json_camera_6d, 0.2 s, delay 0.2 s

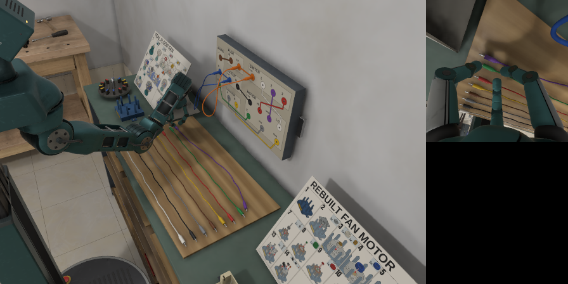R -160 -87 1449, -3 76 65, 50 57 -65, 32, tips 0 -40 153, 14 8 152, -14 8 152. Base. Camera 1766, 2 -77 -63
{"arm": {"position": [-0.160, -0.087, 1.449], "rotation": [0.864, -0.308, 0.398, 0.502, 0.572, -0.648], "gripper": 0.032, "thumb": [0.000, -0.040, 0.153], "index": [0.014, 0.008, 0.152], "middle": [-0.014, 0.008, 0.152]}, "base": [0.000, 0.000, 0.000]}

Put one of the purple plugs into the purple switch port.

{"arm": {"position": [-0.159, -0.080, 1.465], "rotation": [0.835, -0.339, 0.433, 0.550, 0.551, -0.628], "gripper": 0.032, "thumb": [0.000, -0.041, 0.153], "index": [0.014, 0.008, 0.153], "middle": [-0.014, 0.008, 0.152]}, "base": [0.000, 0.000, 0.000]}
